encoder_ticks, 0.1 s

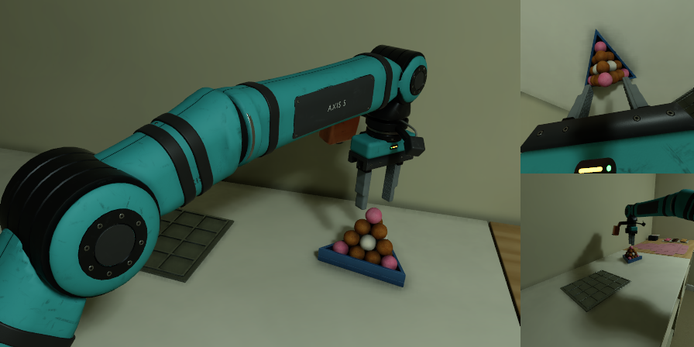R joints 10 34 54 0 91 -77, 970 -166 138, 0 0 -100, -92 40 0, 54. Camera 166 -444 558, 76 50 -42, 56 -83 5
2166,2439,2660,2048,3088,1172,54

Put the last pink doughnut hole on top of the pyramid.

2166,2395,2680,2048,3112,1172,62
